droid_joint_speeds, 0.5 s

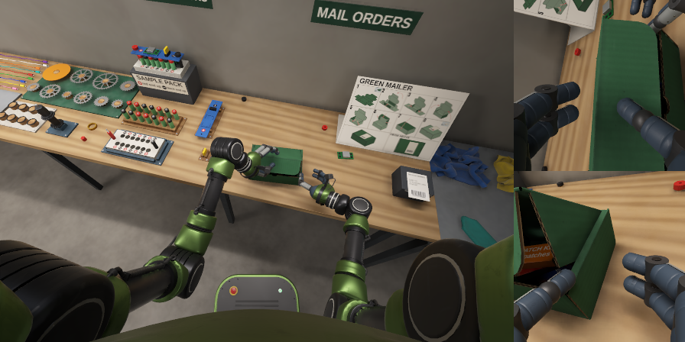R joints 22 -10 90 80 -78 15, 539 -209 77, 88 26 -40, 21 -96 -16, 42, tips 0 -30 145, 12 29 147, -12 29 147. L joints -18 8 100 26 -96 -12, 560 -59 162, 53 -68 -50, -61 10 -79, 33, tips 0 25 145, 12 -26 147, -12 -26 147. Torso joints 749. Base. Head 0 60. Camera 97 -1 878, 50 0 -87, 0 -100 0

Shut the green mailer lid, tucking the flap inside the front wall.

[0.02, -0.01, 0.03, 0.00, -0.03, 0.02, 0.66, 0.000, 0.000, 0.000, 0.000, 0.000, 0.000, 0.000, 0.000, 0.000, 0.03, -0.01, -0.25, 0.08, 0.19, -0.05, 0.70, 0.000, 0.002, 0.000, 0.000, 0.000, 0.000, 0.000, 0.000, 0.000, 0.000, 0.000, 0.000, 0.000, 0.00, 0.00]
